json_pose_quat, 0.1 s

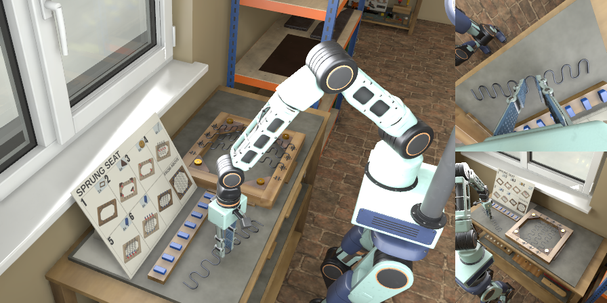R 413 301 56, 0 0 -100, 30 95 0, 25. Base. Camera 115 1137 1070, 28 -75 -60, -92 -38 5
{"arm": {"position": [0.413, 0.301, 0.056], "rotation": [0.002, -0.151, -0.988, 0.001], "gripper": 0.025}, "base": [0.000, 0.000, 0.000]}

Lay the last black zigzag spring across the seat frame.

{"arm": {"position": [0.414, 0.299, 0.077], "rotation": [0.002, -0.153, -0.988, 0.001], "gripper": 0.018}}
